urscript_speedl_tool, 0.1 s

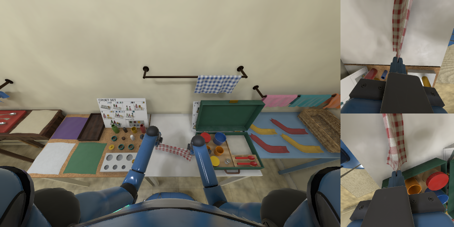R 163 827 301, 2 99 11, 20 -12 97, 2. L -95 815 361, 4 99 13, -24 14 -96, 2. Base. Head 0 50. Camera 961, 0 78 62, 100 0 0

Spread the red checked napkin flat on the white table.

speedl(in_tool([-0.012, 0.002, -0.086, -0.16, -0.05, 0.35]), a=5) # right
rq_move(243) # right
speedl(in_tool([0.009, -0.099, -0.039, 0.12, 0.06, 0.31]), a=5) # left
rq_move(251) # left
set_base([0.000, 0.000, 0.00])
set_head([0.00, 0.00])
